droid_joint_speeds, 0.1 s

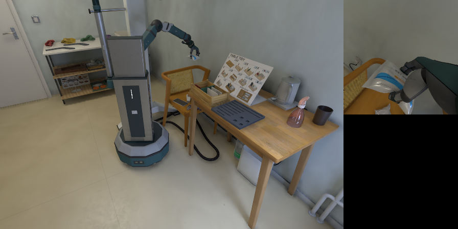R joints 55 40 79 24 6, 476 -552 874, 6 3 -100, 51 -86 0, 52, tips 15 12 125, 24 79 126, 7 78 126. Torso joints 499. Base. Camera -1505 -347 1475, 83 2 -56, 1 -100 -2

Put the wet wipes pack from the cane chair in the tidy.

[0.01, -0.18, -0.23, 0.41, -0.01, 0.61, 0.000, 0.000, 0.000, 0.000, 0.000, 0.000, 0.000, 0.000, 0.000, 0.000, 0.000, 0.000, 0.00]
